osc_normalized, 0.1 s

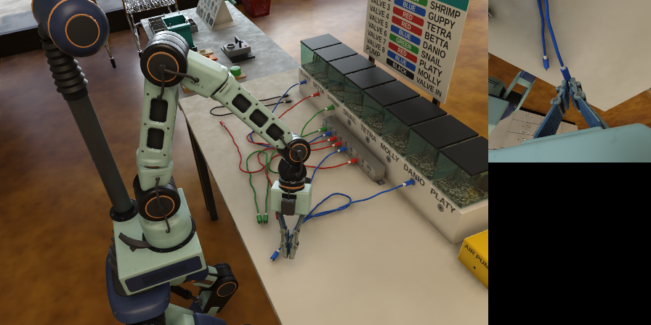R 314 -177 82, -19 -28 -94, 83 -55 0, 4. Base. Camera 75 -794 929, 18 75 -63, 94 -32 -10

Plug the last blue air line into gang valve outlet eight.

[0.000, 0.001, 0.038, 0.000, 0.000, 0.000, 1.00, 0.000, 0.000, 0.000]
